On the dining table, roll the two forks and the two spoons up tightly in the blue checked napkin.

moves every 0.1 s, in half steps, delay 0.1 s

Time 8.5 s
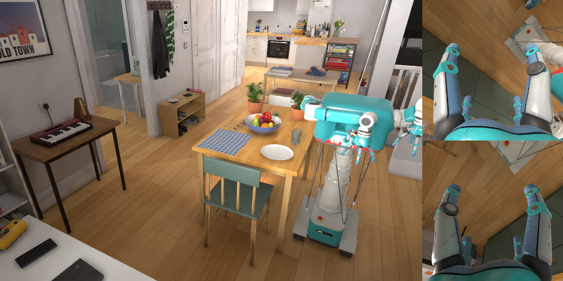C527 R695685551500600500588500452126t500427623i572500623m500572623r428500623e649640609 L746660531500600501412500548126t500573623i573500623m500427623r427500623e813607566

B570566476
B570565476
B571563476
B569562476
B567561476
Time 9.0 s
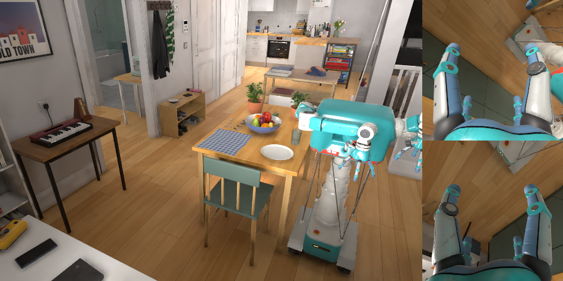C527 R676685517500600500588500452126t500427623i572500623m500572623r428500623e631640575 L728660497500600501412500548126t500573623i573500623m500427623r427500623e794607532

B564560476
L501496503 B561559476
B558558476
R499498502 B552557475
Le503506495 B546556475
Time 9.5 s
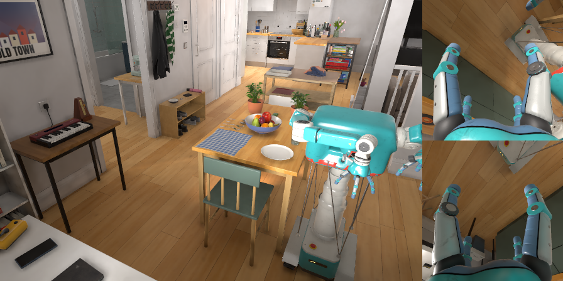C527 R659685485500600500588500452126t500427623i572500623m500572623r428500623e611640539 L710660464501600501412500548126t500573623i573500623m500427623r427500623e775607497

B541555475
L501498503 B535555475
B528554475
B520554475
B513554475
